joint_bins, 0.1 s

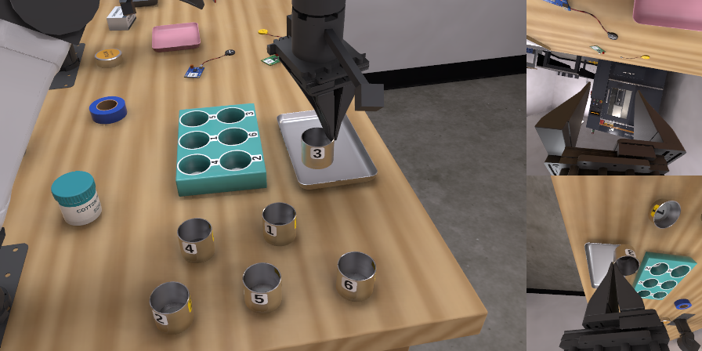R joints 19 35 64 78 84 -86, 479 -185 98, 2 12 -99, -96 -26 -5, 2. L joints -10 -36 150 9 70 -11, 352 300 109, 83 -20 -51, 22 98 -2, 75. Camera 330 -669 439, 10 77 -63, 99 -16 -4

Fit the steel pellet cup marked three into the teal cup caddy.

137 122 138 120 128 137 0 128 128 128 128 128 128 255
